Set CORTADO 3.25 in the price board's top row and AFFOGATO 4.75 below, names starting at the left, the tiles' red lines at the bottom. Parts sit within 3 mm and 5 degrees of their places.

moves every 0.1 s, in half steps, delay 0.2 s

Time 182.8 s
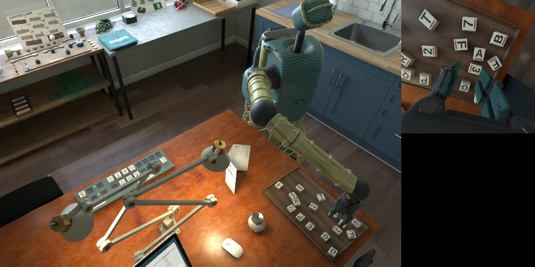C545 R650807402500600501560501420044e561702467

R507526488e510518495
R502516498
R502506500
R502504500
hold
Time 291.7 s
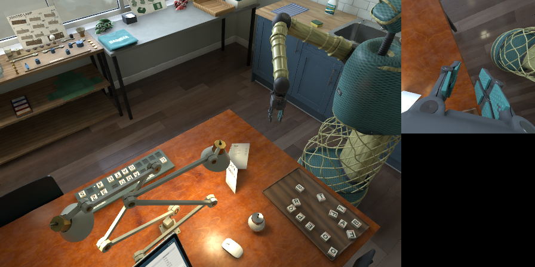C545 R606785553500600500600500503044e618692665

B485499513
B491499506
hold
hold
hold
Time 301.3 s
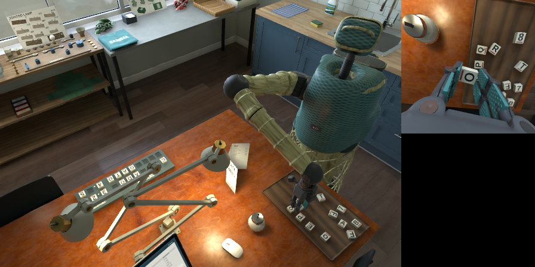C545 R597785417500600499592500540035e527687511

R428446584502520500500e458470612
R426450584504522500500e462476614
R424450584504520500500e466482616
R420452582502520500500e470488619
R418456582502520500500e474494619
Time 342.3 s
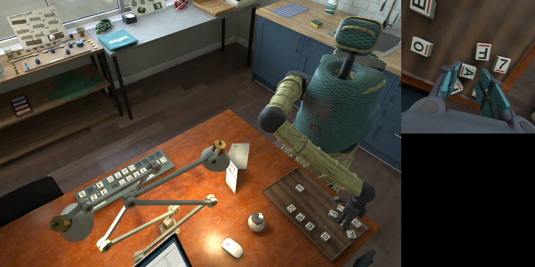C545 R660816408500600500570500572044e568707465

hold
R498500500
hold
R500502500
R498502500
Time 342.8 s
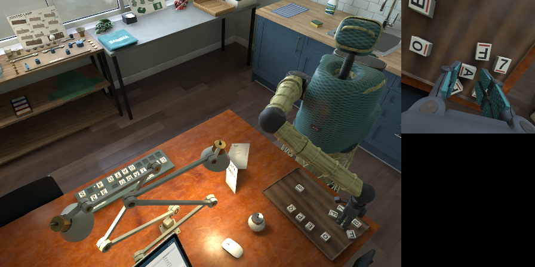C545 R660816408500600500570500572044e568707465

hold
hold
hold
R500508502
R498516502500498500500
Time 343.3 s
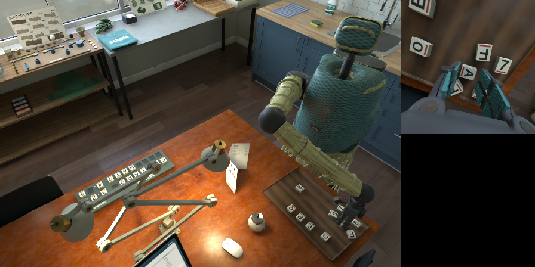C545 R659816408500600500570500572044e568708465

R498520502
R498518500
R500512500e498512498
R500506500
hold
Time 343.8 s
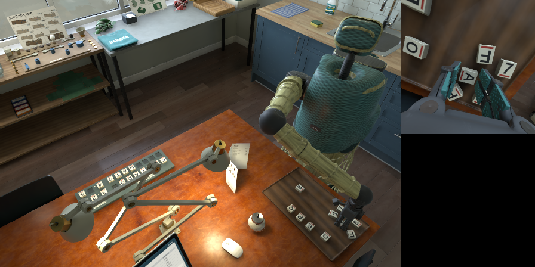C545 R659821408500600500569500572044e568710465

R500500500
hold
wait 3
R502498502
hold
hold
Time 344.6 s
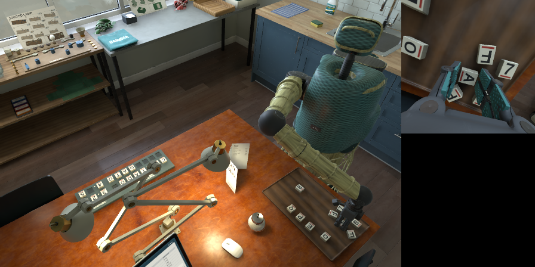C545 R659821408500600500569500572044e568710465

hold
R500500500500500500478
hold
hold
hold
R500494500
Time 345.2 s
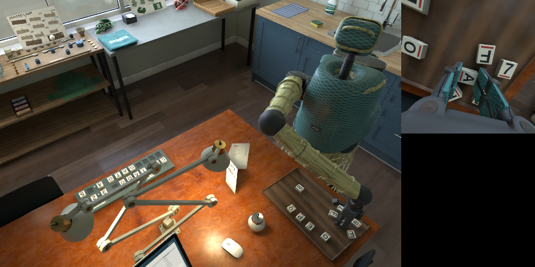C545 R659821408500600500569500572035e568710465

R500484500
R498470502500502500500
R492458506500508500500e487476513
R475450515500512500500e471470525
R454448530500516500500e456462538
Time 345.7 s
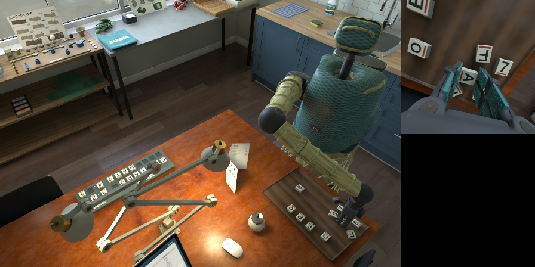C545 R658815409500600500571500570035e567706467

R434446541500518500500e441454553
R419446550502518500500e428452566
R411448556502520500500e424454576
R405454557502520500500e424458582
R403456559502518500500e425462588
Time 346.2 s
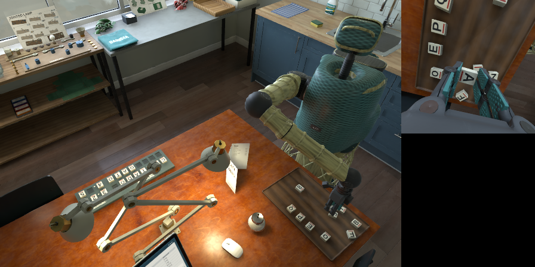C545 R640800420500600499582501557035e550694483

R403458557502518500500e429466592
R403458557502520500500e433470597
R403456557502520500500e437472601
R403454555502518502500e443474603
R403454553504518502500e447478605
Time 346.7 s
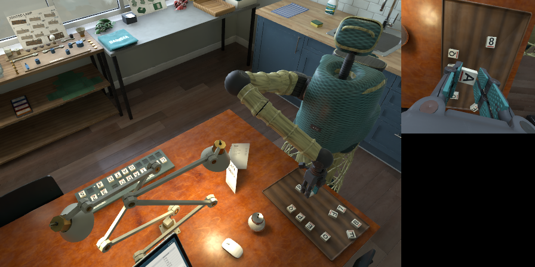C545 R613788436501600499591500541035e530684510

R403454553502520500500e452482610
R403454553502520500500e456484612
R401452553502518500500e462490612
R401454551502518502500e466494612
R401456551502520502500e472498611
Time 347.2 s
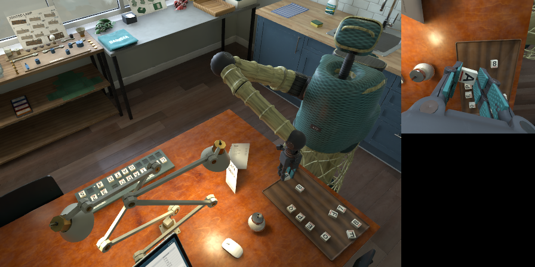C545 R586775451501600499597500524035e516680541

R399456551502520502500e476502609
R397460551502518500500e480508607
R397464549502518500500e485510603
R395466549502520502500e487516597
R395468551502520502500e491520594
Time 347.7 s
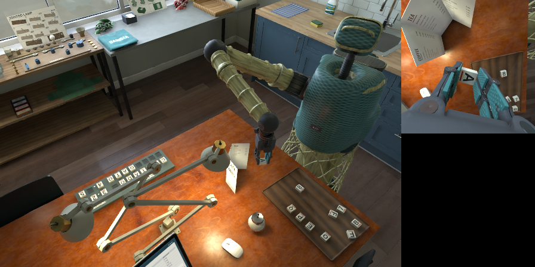C545 R559763465501600499600499506035e509682572

R393476551502520502500e493522588
R391480548502520502500e494526584
R391486548502518502500e496528576
R389492548502518502500e498530570
R389498550502520502500e499532562
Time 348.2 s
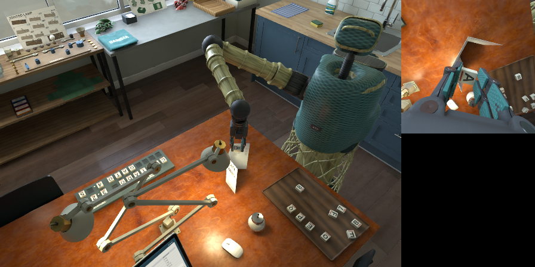C545 R529757479500600499599499488035e507689597

R389504548502520500500e499532556
R389510546502518502500e499532550
R389520546502520502500e500532542
R391526546500520502500e500532538
R394530545500518502500e498532530
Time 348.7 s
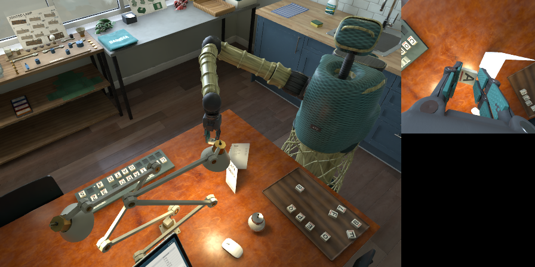C545 R499759493501600500595499470035e507698612

R394536543502520502500e499528524
R394542543502520502500e497526516
R396548543502518502500e497526516
R400552541500518502500e495526510
R402558539500520502500e494524502
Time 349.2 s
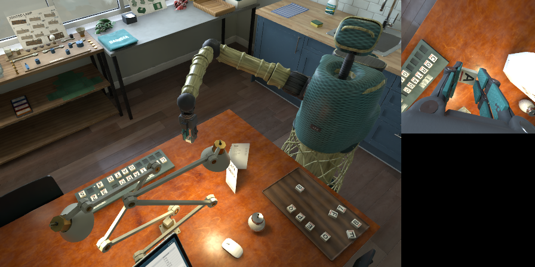C545 R470769505501600500588499453035e507706619

R402560537502520504500e492524496
R406566537502520504500
R410570535500518502500
R412576534500518502500
R416582532500520502500
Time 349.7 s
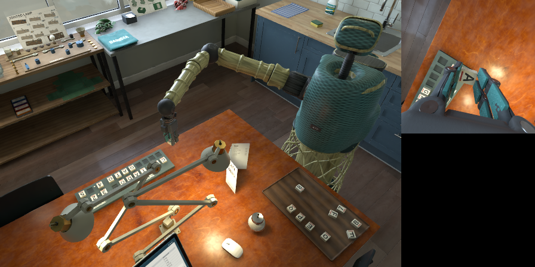C545 R444786515501600500578499438035e504713617

R429582526500520504500e487526475
R445574521502518504500e487528475
R459562516502518502500e491524480
R472550509500516502500
R484538505500512502500
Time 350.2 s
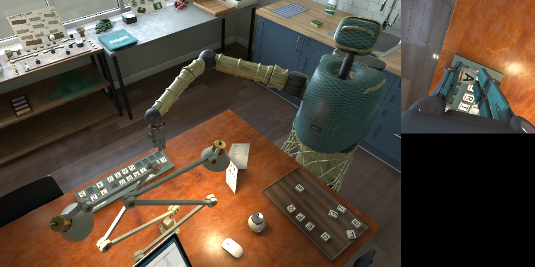C545 R426807521501600500565499424035e501719610

R492526502500508502500
R498516500500506502500
R500508500
R502504500
R502502500
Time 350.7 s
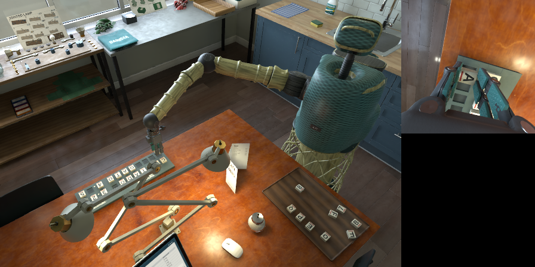C545 R423814522500600500559500420035e500721608

hold
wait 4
R502496498
hold
hold
hold
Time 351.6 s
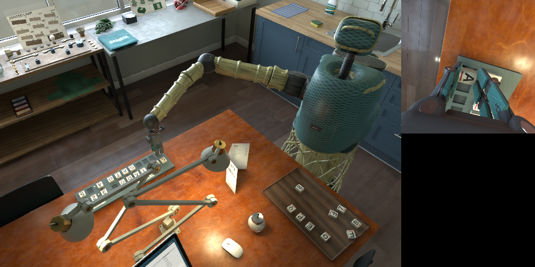C545 R423814522500600500559500420035e500721607

R502508500
R504516500
R502516500
R502514498
R502512498
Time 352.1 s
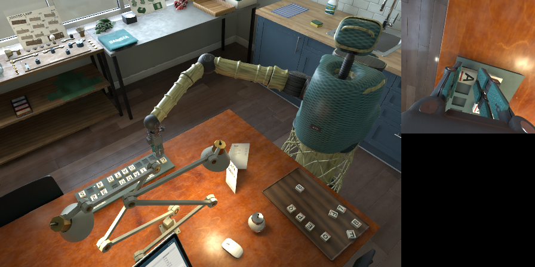C545 R423817522500600500559500420035e500722607

R502508500
R502504500
hold
hold
R502502500500500500510
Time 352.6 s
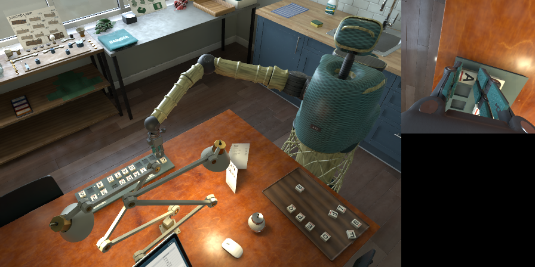C545 R424819522500600500559500420035e500722607

R502502500500500500508
hold
R500498500
R500490500
R502482500
R508470496e502496508
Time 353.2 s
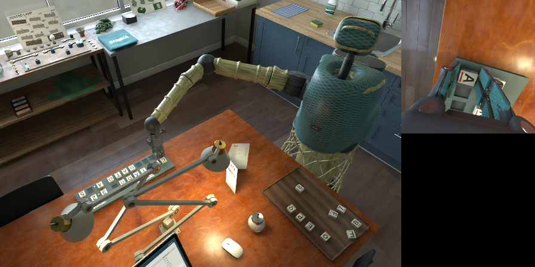C545 R424819522500600500559500420044e500722607

R518458491500498500500e505492516
R531448486500496500500
R547438478
R564430471500496500500
R578426466
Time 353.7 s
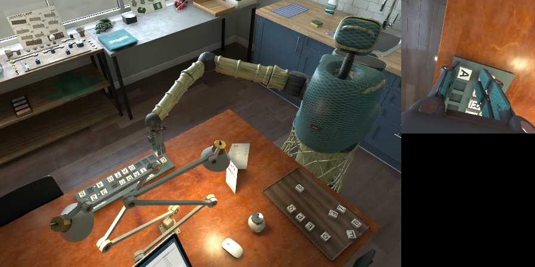C545 R428809520500600499561500421044e501718611

R586428460502496498500e511478519
R590432459502496498500
R592436459500496498500
R596438459500496498500
R600440457500496498500e504478496
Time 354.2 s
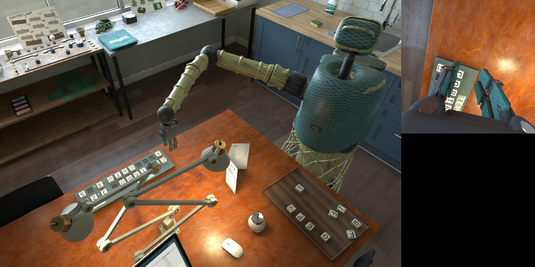C545 R451790510499600500564500423044e505711616

R600442455500496498500e504478494
R598446457500496498500e505470488
R600446457500496498500e503470482
R604448455500496498500e503468478
R604450455500496498500e503466472
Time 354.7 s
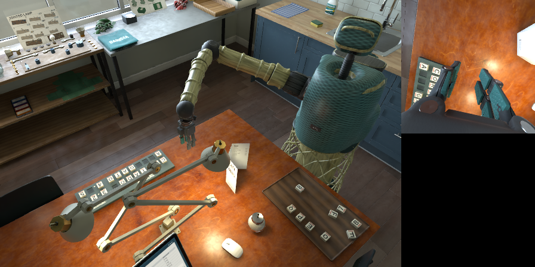C545 R478774499499600500567500425044e506704615

R602450457500496498500e504464470
R604452459500496496500e506460468
R608456461500496496500e506460464
R610460462500496498500e506462460
R612472462500496498500e506462454
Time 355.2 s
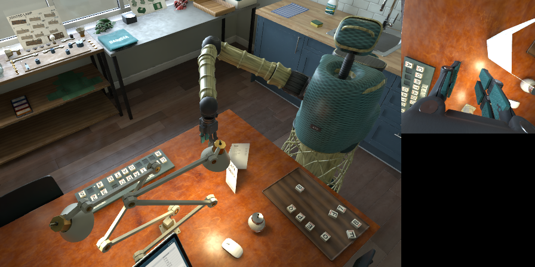C545 R506760488499600500569500428044e508693607

R614490462500496498500e507462446
R612508460500496498500e505466440
R610520456500494498500e506468426
R611530454e506472418
R609536452500496498500e507474410
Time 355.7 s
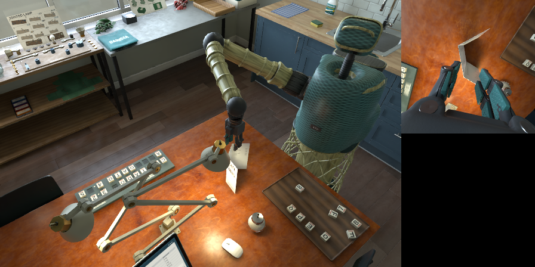C545 R537757478499600500572501431044e509682591

R607536451498496498500e511476404
R607536449498496498500e515478401
R607538449500496498500e518484393
R605540449500496498500e524486389
R605542447498496498500e528488387
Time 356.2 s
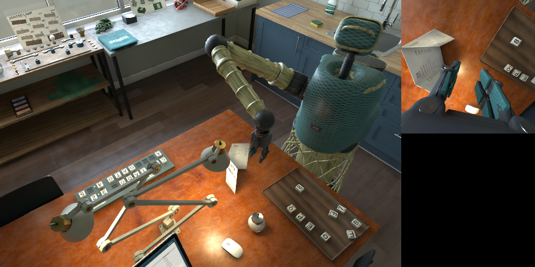C545 R566767465499600500575501434044e514675563

R605540447498496498500e534494386
R605540449498496498500e540498386
R603542449498494498500e544502386
R603544449e548506386
R603546447498496498500e556512385
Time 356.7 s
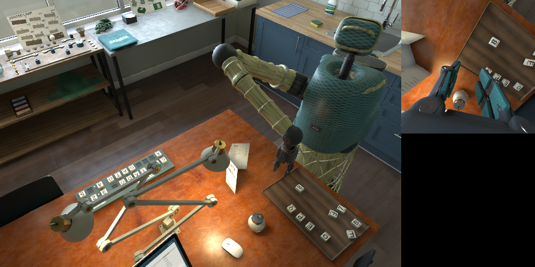C545 R594778451499600500577501437044e524673531

R603548447500496498500e560518387
R601550449500496498500e564522391
R601552449498496498500e567526395
R601552449498496498500e569530401
R599556451498496498500e573536406
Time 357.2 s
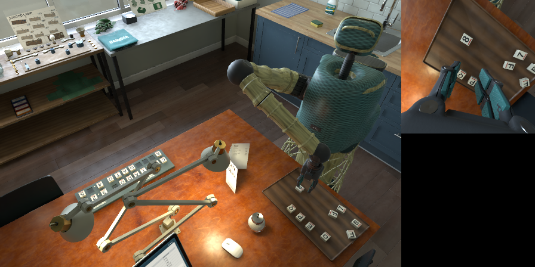C545 R621791437499600501580501440044e542677500

R595562451498496498500e575540410
R586560456498496498500e568544419
R572556464498496500500e559542435
R555550473498496500500
R541540480498496498500
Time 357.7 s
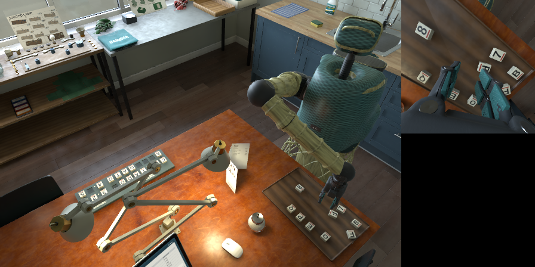C545 R646806424499600501582501443044e561688477

R525530487498496498500
R510522493
R504514498
R502508500
hold
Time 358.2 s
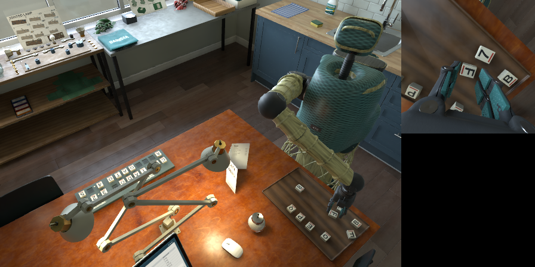C545 R653815420500600500584500445044e567693471

hold
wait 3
R500502502
hold
R500500500
Re494506500
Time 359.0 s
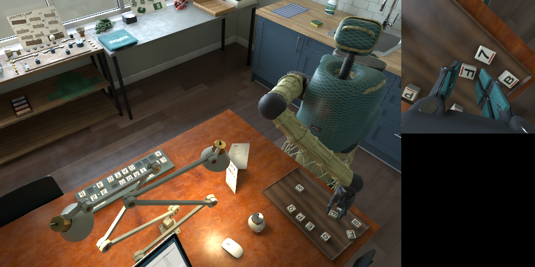C545 R653816420500600500584500445044e567693471

hold
R500502500
R502508504
R502514506
R500518504
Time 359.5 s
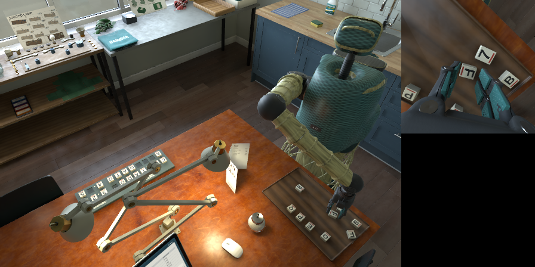C545 R653817421500600500584500445044e567694471

R500516500
R500512500
R500508500
hold
hold
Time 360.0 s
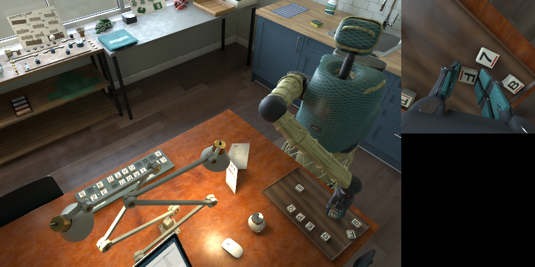C545 R653821421500600500584500445044e568695470

hold
R500500500500500500478
hold
hold
hold
R500494500
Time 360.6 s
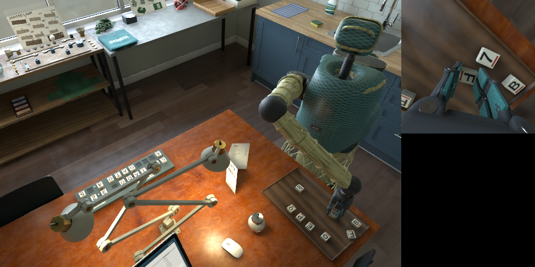C545 R653821421500600500584500445035e568696470

R500484500e494496506
R498468502e489488511
R492456506500502500500e485476519
R475444511e474466531
R457438520500504500500e458460546
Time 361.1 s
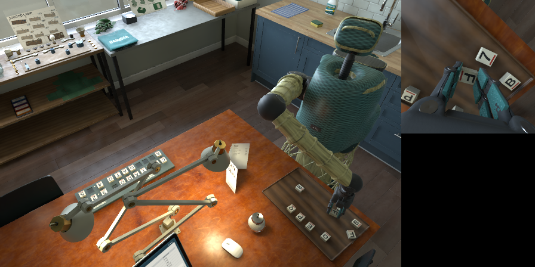C545 R652815422500600499583500445035e565692473

R436434531e441456563
R418432540502504500500e430456577
R408434545502504500500e425460586
R403440547502504500500e423466594
R401446549502504500500e425472598
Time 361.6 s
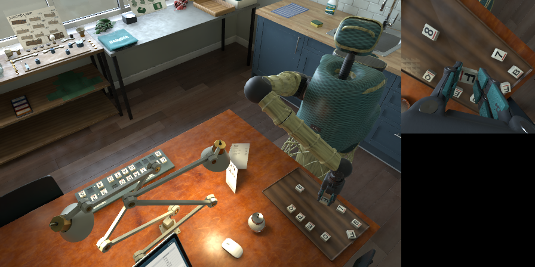C545 R634796431500600499581499442035e549680492

R399448549502504502500e429476602
R397450549502504502500e432480607
R397452549502504500500e438484611
R397452549502504500500e442488613
R397452551502504502500e448492615
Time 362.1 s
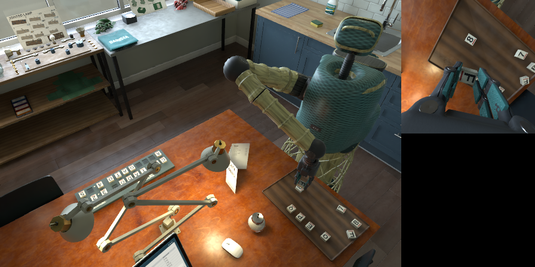C545 R606782444501600499579499439035e529674521

R397452551502504502500e454498616
R397452551502504502500e460502616
R395454549502504500500e464506616
R393458549502504500500e470512613
R391462548502506502500e474516609
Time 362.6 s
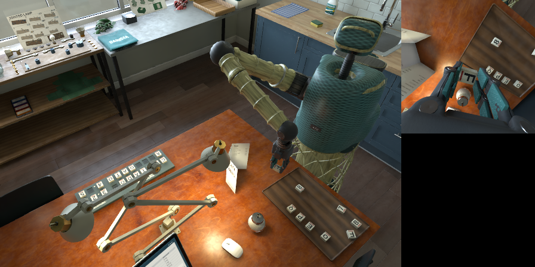C545 R578768458501600499577499436035e516674555

R391464548e479520603
R391466548502504502500e483524599
R389472548502504502500e487528593
R387478548502504502500e489532588
R387484546502504502500e492532580
